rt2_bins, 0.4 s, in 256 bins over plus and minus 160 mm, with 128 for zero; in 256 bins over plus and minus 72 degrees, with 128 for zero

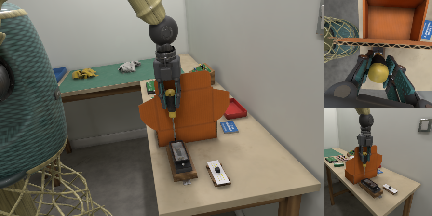R 562 -38 211, 0 5 -100, 96 -28 -1, 31. Camera 456 -809 549, 9 90 -42, 98 -15 -12

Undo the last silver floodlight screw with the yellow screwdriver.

0 127 127 128 127 125 200 206
